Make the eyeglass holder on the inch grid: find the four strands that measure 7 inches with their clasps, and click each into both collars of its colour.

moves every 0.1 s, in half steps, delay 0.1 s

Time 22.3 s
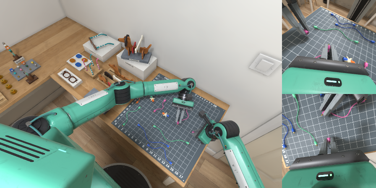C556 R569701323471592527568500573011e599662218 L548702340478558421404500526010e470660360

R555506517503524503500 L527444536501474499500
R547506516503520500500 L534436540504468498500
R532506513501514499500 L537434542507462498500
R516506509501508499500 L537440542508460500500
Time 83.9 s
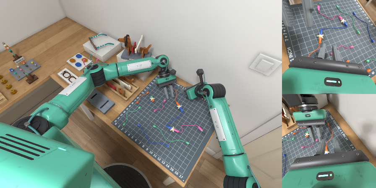C556 R555681383464572560587501550026e583665261 L535695377523575439406501466043e431649384

R448562583516494509500 L413514509534514510500e439470520
R450558581516494509500 L421520509532514510500
R454554571514494508500 L438520508524510509500
R463544558513496507500 L459516503517508505500
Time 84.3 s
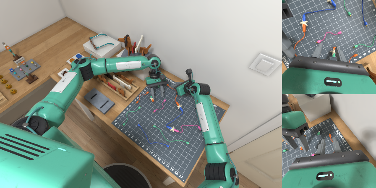C556 R546692398458563565584501554026e573670270 L519697379513588455403502474046e420645386

R477528536507498504500 L480508501509504502500
R488514516503498503500 L494502497
hold
hold
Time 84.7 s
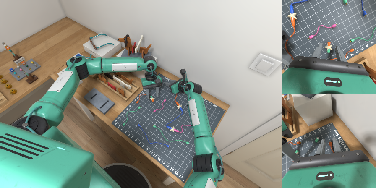C556 R541699407454558567583501556026e565672277 L514700380510592462403501478046e416644387

R500498497
hold
hold
hold
hold
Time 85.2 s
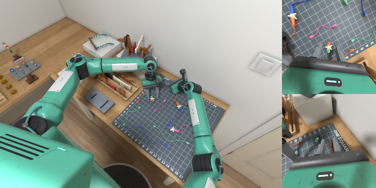C556 R541699407454558567582501557026e564672277 L514700380510592461403501477046e416644387

hold
R501496496
L501498496
R501496496
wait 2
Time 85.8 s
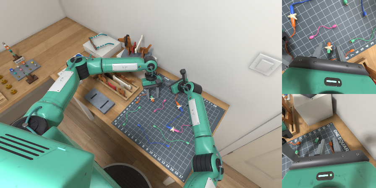C556 R541699407454558567582501557026e565672277 L514700379510592461403501477046e417644387

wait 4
R500502497501498499500 L500502497
R501508499501496499500 L500508497501500501500
R501518499503494500500 L497518497
R501526499503494500500 L497526497500498500500
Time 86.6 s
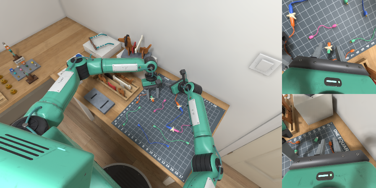C556 R541700407453558567581500558026e564672277 L514701379509592462403501478046e417644387

R500526497 L497524497500498500500
R499516499500498500500 L500518497
R500506497 L500508497
hold
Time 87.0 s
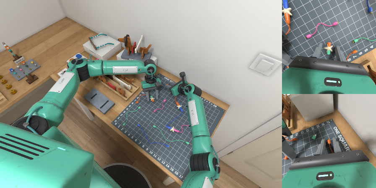C556 R541705407451557566580500560026e562674278 L513706379510592462403500477046e417646386

hold
R500498497500500500474 L500496497500500500460
L500498497500500500460
L500498497500500500462
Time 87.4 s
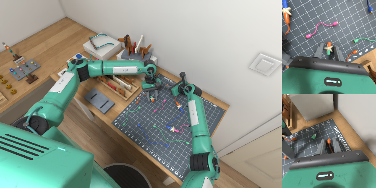C556 R541705407451557565580500560017e562674278 L513706379510592462403500477031e417646386

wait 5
R500494497 L500496497
R500490497 L501492496
R500478494 L503482494500496500500
R500466489500496500500 L504474490500492500500
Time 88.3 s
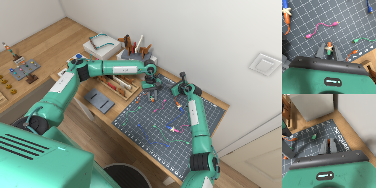C556 R541705407451557566580500560010e562673278 L513706379510592461403500477030e417646386

R499452475500490500500 L506476481500482500500
R498442460500484500500 L509484473501472501500
R499436442500478500500 L511492467501464501500
R498434431501472501500e531494475 L514496464500460500500
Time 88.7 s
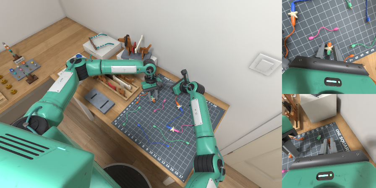C556 R541696403447558562576499565010e567671276 L515702376514592463406500465030e415645387

R500442424501470501500e529498472 L514498464500460500500
R498454419500470500500 L514500464500460500500
R498470411500470500500 L514498464500458500500
R496486404499468501500 L514498464500458500500
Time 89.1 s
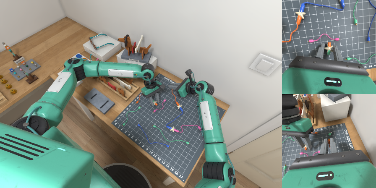C556 R541684386435558550560499580010e576671266 L518702368525592469422500437030e412646387

R497500402500468503500 L514498464500460500500
R497508405500470503500 L514500464500460500500
R496526412500470500500 L514500464500460500500
R498544419500470500500 L513500465500460500500
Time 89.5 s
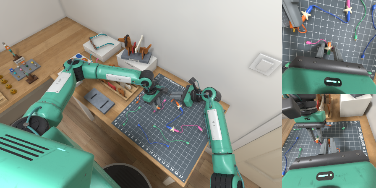C556 R540684367426557535542499591010e581674256 L521702361533592478444500417030e412647386

R497560427499470501500 L513500465500458500500
R496564431499470501500 L513500465500458500500e520502499
R492558444500474500500 L513500465500462500500e524504498
R488546457500482500500 L511500470500466500500
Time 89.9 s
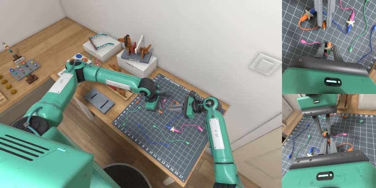C556 R540696352420557518522499598010e581679250 L524702355538592488470500404030e415648386

R485530475500490500500 L509504478500474500500
R485516489 L508506486500484500500
R490504499500498500500 L505504494
L501502499
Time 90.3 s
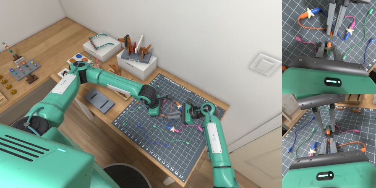C556 R537702348419557513515499599010e580680248 L526703351539592494485500401030e418650385

R499498499
hold
hold
hold
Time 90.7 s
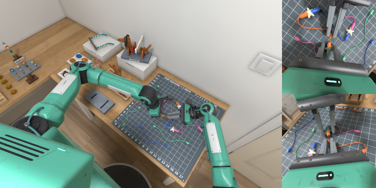C556 R537702348419557513515499599010e580681249 L526703351539592494486500401030e418650385

hold
hold
R499498499
R497500500
hold
hold
L499498499
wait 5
R497498500501496499500
R494498500501494499500
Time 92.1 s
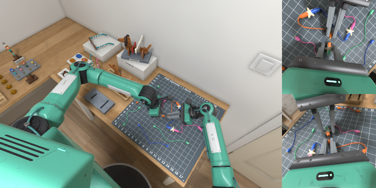C556 R537703349419557513515499599010e580681249 L526703351539592494486500401030e418650385

R492496500500492500500
R492496500500492500500
R493498502500492500500
R494498500500492500500
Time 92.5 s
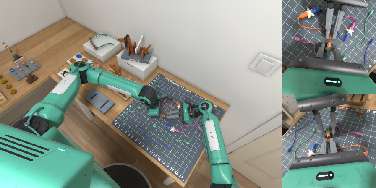C556 R535702349418557508509499600010e578680252 L526703351539592494486500401030e418650385

R493498499
R493498499
R493498499
R493498499
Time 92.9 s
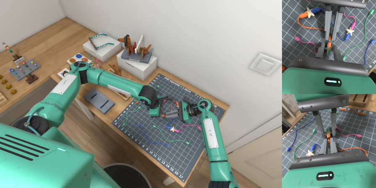C556 R534702349418557506506499600010e578679253 L526704351539592494486500401030e418650385

R489498500 L504498498501500499500
R484498499 L510498498
R482498499500500503500 L515498498500500497500
R480498498 L517498496500500494500
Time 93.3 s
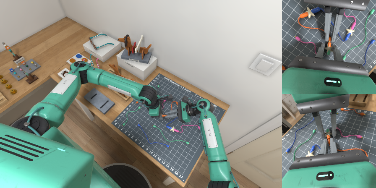C556 R533702350418557506507499600010e578680253 L527704351539592495486500401030e419650385

R482498499500498506500 L514498497
L513496495
hold
hold
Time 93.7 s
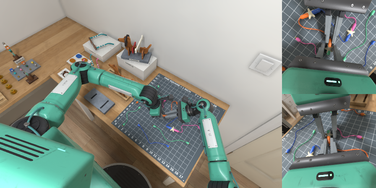C556 R533702350418557506507500600010e578680254 L527704351539592495486501401030e419650385

hold
R489500498501500501500 L507498495498500496500
R493502496 L504500496499500499500
R496506496501500499500 L501504496500502500500
R497508497 L500506497
R500506497 L499504499500500500500
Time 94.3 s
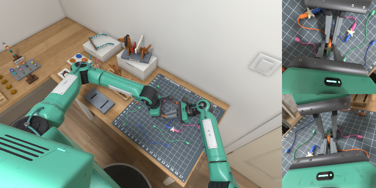C556 R533703349418557506507499600010e578680253 L527704351538592495486500401030e419650385

R500504497 L497502497
hold
hold
L499498499
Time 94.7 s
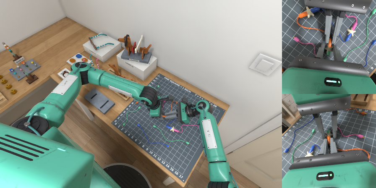C556 R533704349418557506507499600010e578680253 L527705351538592495486500401030e419651385

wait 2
R501498499500498500513 L496494499500500500513
R501494499 L496490499
R504484498 L492478500501502499500
R506476497 L487470499501504499500
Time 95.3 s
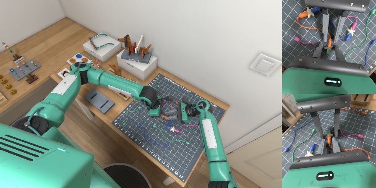C556 R533703349418557505506499600023e578680253 L526704351539592495486500401043e418650385

R506472497500502497500 L479466497500512497500
R501474499500500494500 L471470493500522494500
R497480500499500486500 L466476490497532492500
R492490500499500480523 L463482487495536490483
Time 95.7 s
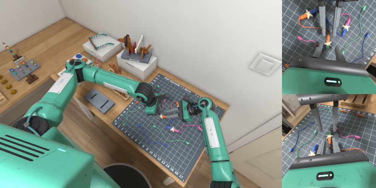C556 R534699349420559505506499600023e579678253 L522698350541591490475501403043e413648386

R486496501499500477500 L463484487495538490500
R484500499499500477500 L463486487495540490500
R483500501499498475500 L463486487495540490500
R484500499499500475500 L463486487493540490500
